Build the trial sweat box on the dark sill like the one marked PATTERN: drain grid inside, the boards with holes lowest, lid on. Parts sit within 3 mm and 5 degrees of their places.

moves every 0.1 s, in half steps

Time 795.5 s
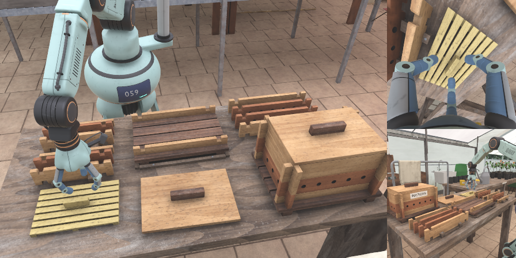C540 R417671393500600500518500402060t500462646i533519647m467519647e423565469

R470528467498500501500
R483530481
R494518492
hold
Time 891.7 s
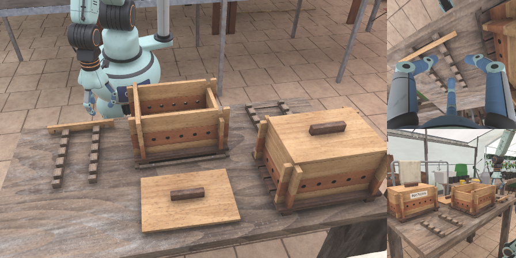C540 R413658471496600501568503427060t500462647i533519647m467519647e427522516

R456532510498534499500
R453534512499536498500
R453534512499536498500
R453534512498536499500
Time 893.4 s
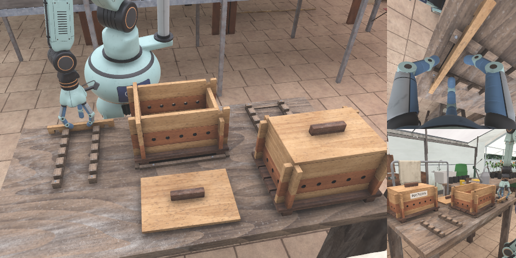C540 R392681476500600499519499402049t500468647i529516647m471517647e410534496

R498538499t500513500i489494500m510494500
R500524500t500513500i489494500m511494500
R500512500t500512500i489494500m510494500
Rt500506500i495497500m509495500
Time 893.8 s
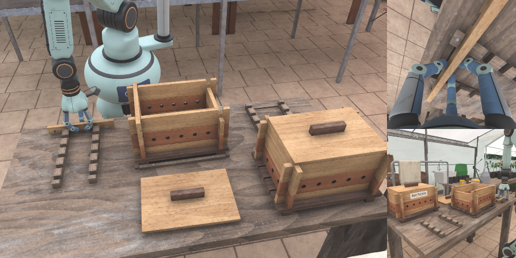C540 R392686476500600499519499402023t500482647i517510647m482511647e408539491

Rt500501500i497498500
Rt500504498i497497498m502498498
Rt500508497i492494496m504496497
Rt500510496i491494495m506495496
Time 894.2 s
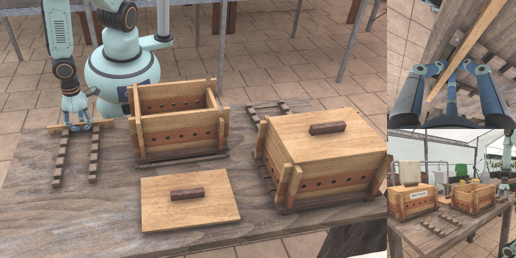C540 R392686476500600499519499402017t500483647i513509646m486509646e408539491

Rt500509496m507495496
R500498500
R500482500
R500464500
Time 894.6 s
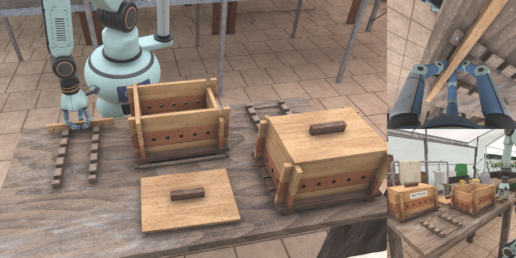C540 R392683476500600499519499402013t500483647i510509645m490509645e408537493

R500444500
R502426501
R502410501500502500500
R504400501
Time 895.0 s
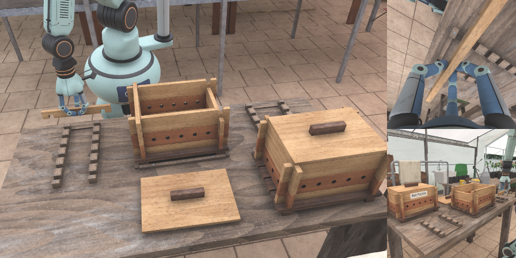C540 R392665476499600499518499402013t500484647i510509645m490509645e414527507

R513400499500504500500
R525402499502508499500
R549412497502516499500
R569428497502524499500
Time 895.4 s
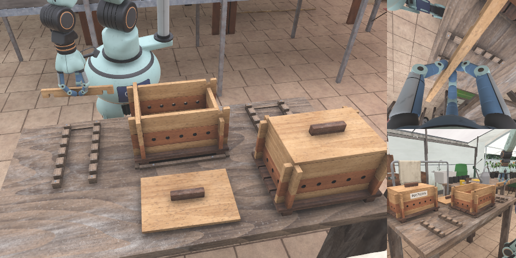C540 R400645476499600499509499400013t500484647i510509645m490509645e425518527

R587448495503530497500
R595468495501534496500
R601484495501536496500
R601494497503536497500
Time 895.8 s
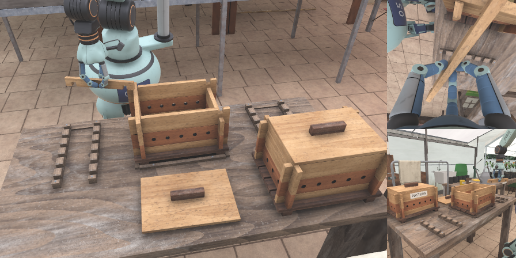C540 R421638475500600500483500401013t500484647i510509645m490509645e430516537

R597498496503536497500
R599498496501538496500
R599498496501538496500
R599498496502538494500
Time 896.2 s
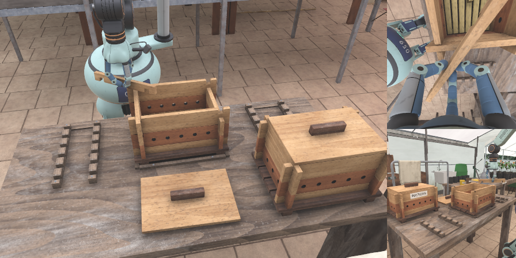C540 R442637474501600501456501410013t500484647i510509645m490509645e431516538

R595498495504536495500
R597498496503538497500
R594498497501538496500
R598498498501538496500
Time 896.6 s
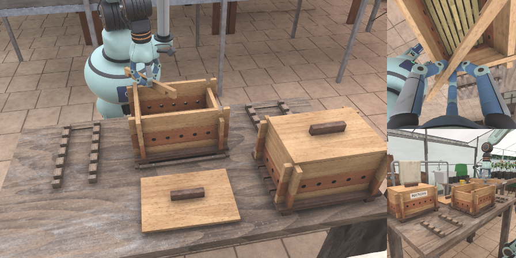C540 R462636474503600501433503426013t500484647i510509645m490509645e433517534

R599498496501536496500
R599500496504536495500
R597500496504536495500
R599498496501538496500
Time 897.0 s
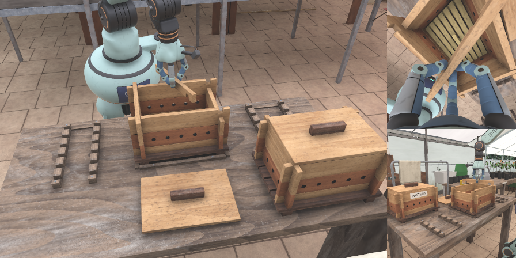C540 R481636473505600502417505444013t500484647i510509645m490509645e439519528

R602498497501538496500
R602498497503536497500
R599498496503534497500
R590500496501532496500
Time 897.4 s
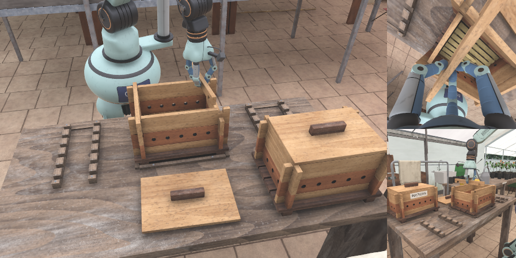C540 R503635472507600501405507469013t500484647i510509645m490509645e448523522

R567514498501524498500
R542524499501514498500
R519518499
hold
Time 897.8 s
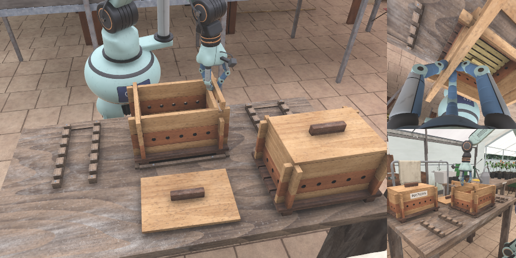C540 R514638472508600501402508481013t500484647i510509645m490509645e454526518

hold
hold
hold
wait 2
R500510500501500498500
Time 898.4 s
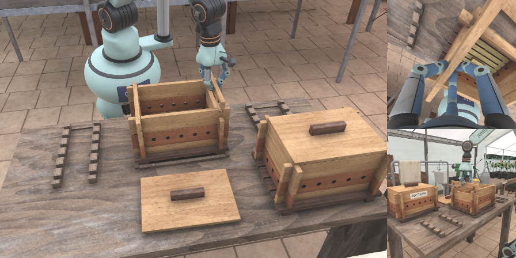C540 R513638472508600501402508481013t500484647i510509645m490509645e454526518

R502520501501500496500
R502528501
R500530500
R498532499
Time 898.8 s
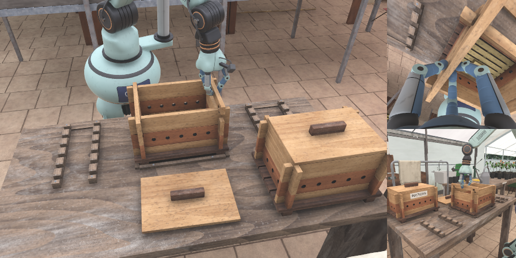C540 R514644472510600501402510481013t500484647i510509645m490509644e456528516

R500528500
R500522500
R500516500
hold
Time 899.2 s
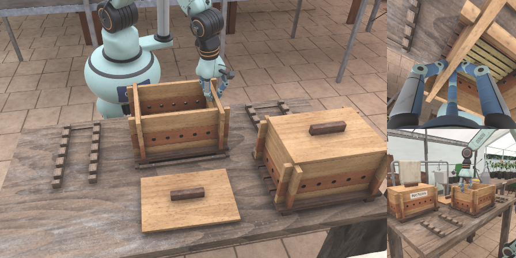C540 R514649472510600501402510481013t500484647i510509645m490509644e458529514

R500502500
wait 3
R500500500t500505497i500496499m500497499
R500494500t500493499i510502501m490503501
R500474500t500481500i522509502m479509502
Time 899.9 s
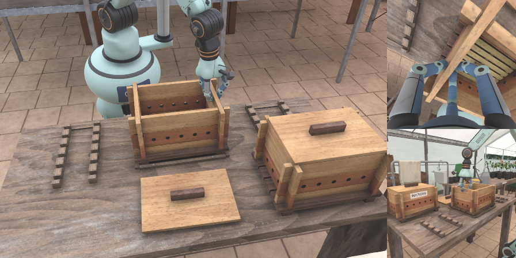C540 R514649472510599501402510481015t500482647i511509645m489509644e458529514

R500450500t500477500i525512502m476511502
R499428496500498500500
R497418489500494500500i509505500
R493424467499484502500t500498500
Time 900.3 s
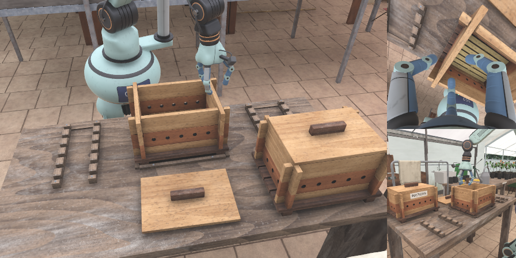C540 R513634471510599501403510479064t500459647i535520647m466520646e453525519

R488446447499472502500
R485478436499466502500
R483508433498464501500
R483528435498464501500
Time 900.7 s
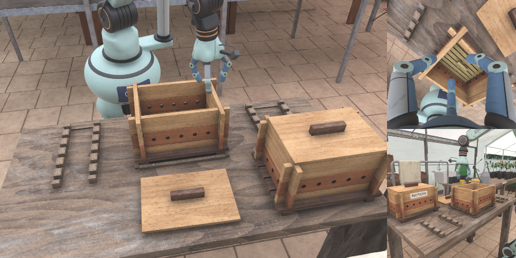C540 R510628458508600502410508456066t500459647i535521647m465520646e453527515

R484536437498464501500
R484538437496464501500
R484538437496464501500
R484538439498466501500
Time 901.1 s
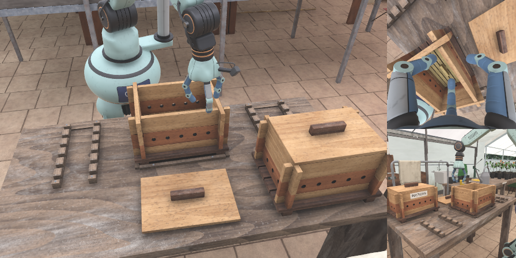C540 R506636444506600503426507433066t500459647i536521647m465520646e456534504

R484540437498464501500
R486538438496464501500
R486536440496464501500
R486538440496464501500
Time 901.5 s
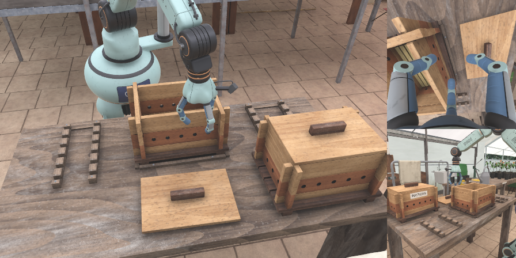C540 R503645430504600503447505415066t500459647i536521647m465520646e459543494

R484538439496464501500
R484538437498464501500
R484540437498464501500
R484540437496464501500
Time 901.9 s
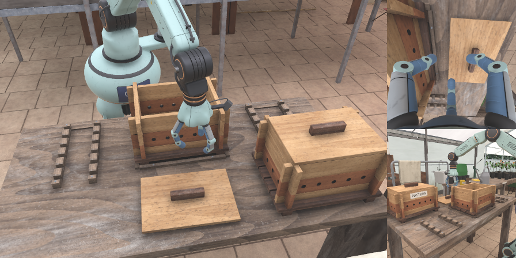C540 R499654416503600502472503404066t500459647i536521647m465520646e460554484

R484538437496464501500
R483540435496464501500
R483544433496464501500
R484548439496468501500
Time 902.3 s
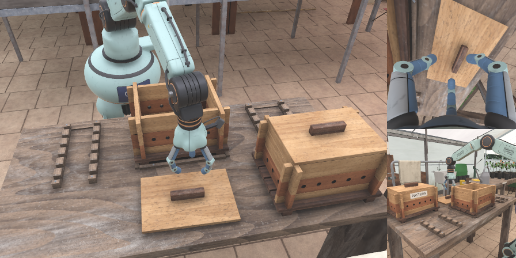C540 R495662402501600501499501400066t500459647i536521647m465520646e460568475

R488554447498472501500
R491554464498482501500
R497548482498492499500
R498530493498496499500
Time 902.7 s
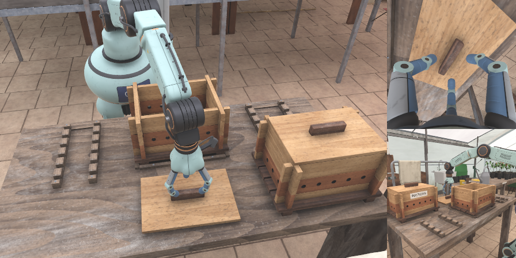C540 R493674394500600500514500401066t500459647i536521647m465520646e460582469

hold
hold
hold
hold
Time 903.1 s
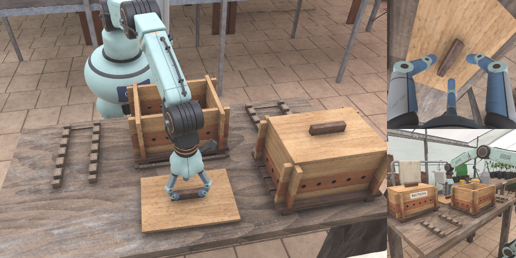C540 R493675394501600499515499401066t500459647i536521647m465520646e460582469

R501522502t500512500i490494500m510494500
R501542502499500502500
R499540502t500513500i490494500m510494500
R500526500t500513500i489494500m510494500
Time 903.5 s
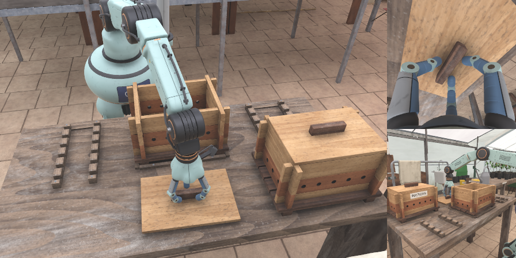C540 R493682394500600499515499401044t500471647i527515647m474515646e461586468

R499514502t500512500i489494500m510494500
Rt500513500i489494500m510494500
Rt500500499i497498500m511494500
Rt500508496i494494496m507495496
